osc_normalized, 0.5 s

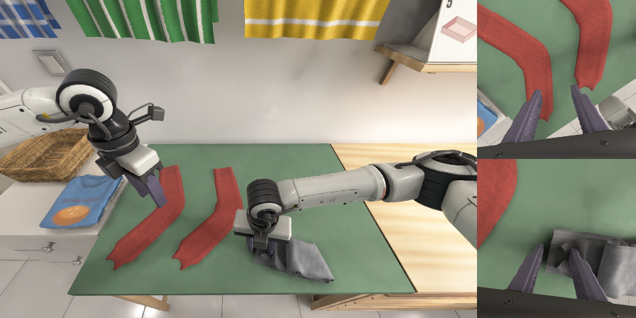R 331 -65 794, -1 -7 -100, -20 -98 7, 44. L 393 214 970, 0 0 -100, -49 -87 -1, 49. Base. Head 0 45. Camera 151 0 1341, 71 0 -71, 0 -100 0

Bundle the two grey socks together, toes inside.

[-0.009, -0.049, 0.000, -0.001, 0.000, 0.008, 0.76, 0.000, 0.000, 0.000, 0.000, 0.000, 0.000, 0.23, 0.000, 0.000, 0.000, 0.000, 0.000]
